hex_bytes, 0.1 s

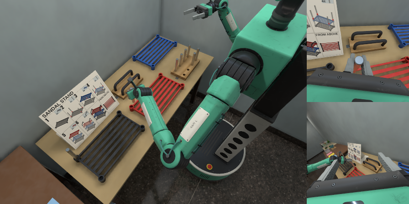R 223 573 1058, -93 15 -34, -30 24 92, 110. L -145 876 712, -46 63 63, 80 -2 59, 19. Base. Camera 1074, 0 82 58, 100 0 0

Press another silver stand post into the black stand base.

8007FE8048008008000007CE72F8188448097D2FFF800800800
